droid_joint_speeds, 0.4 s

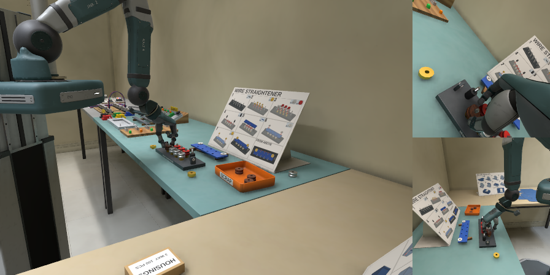R joints -48 48 137 -45 -5, 324 312 53, 7 1 -100, 62 78 5, 18, tips 15 24 124, 15 70 126, 6 44 73. Torso joints 730. Base. Camera 631 -688 331, -14 96 -24, 99 15 0

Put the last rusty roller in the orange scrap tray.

[0.00, 0.10, -0.04, -0.06, 0.00, 0.82, 0.000, 0.000, 0.000, 0.000, 0.000, 0.000, 0.000, 0.000, 0.000, 0.000, 0.000, 0.000, 0.000]
